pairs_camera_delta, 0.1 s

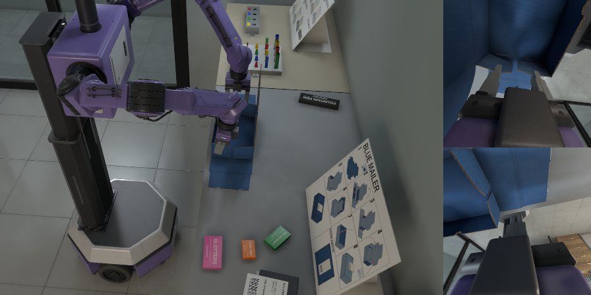R -10 7 1504, -21 67 71, -12 70 -70, 2. L 61 -187 1728, -2 71 71, -99 -8 5, 65. Base. Camera 1175, 2 -70 -71

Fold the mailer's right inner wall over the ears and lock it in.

R: position x=+20 y=+69 z=-33 rotation rx=-1.4 ry=+6.9 rz=-4.0 grip=-2 | L: position x=-1 y=+4 z=+4 rotation rx=+0.1 ry=+0.0 rz=-0.2 grip=+1 | base forward=+0 left=+0 turn_left=+0.0
